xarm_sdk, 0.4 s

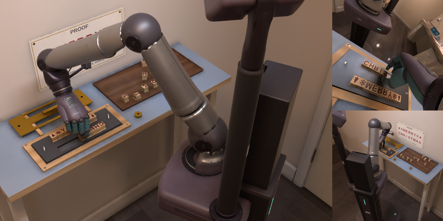R 446 78 40, -1 0 -100, -89 46 1, 12, tips 15 27 124, 15 67 125, 7 42 72, -10 40 65, -21 39 58. Base. Camera -205 874 1013, 31 -68 -66, -90 -43 2
arm.set_servo_cartesian([445.6, 78.4, 40.2, 179.5, 0.0, -117.4])
arm.set_gripper_position(111)
arm.move_thumb(15.3, 27.1, 124.3)
arm.move_index(15.0, 66.9, 124.9)
arm.move_middle(6.7, 42.4, 72.5)
arm.move_ring(-9.8, 40.5, 64.8)
arm.move_little(-21.3, 39.0, 58.2)
base.move(0.0, 0.0, 0.0)

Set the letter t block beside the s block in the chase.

arm.set_servo_cartesian([428.4, 7.2, 76.2, 179.6, -0.1, -142.7])
arm.set_gripper_position(112)
arm.move_thumb(15.1, 27.3, 124.3)
arm.move_index(14.8, 66.7, 124.8)
arm.move_middle(5.7, 43.9, 74.1)
arm.move_ring(-9.8, 40.4, 65.6)
arm.move_little(-21.4, 39.0, 59.7)
base.move(0.0, 0.1, 0.0)
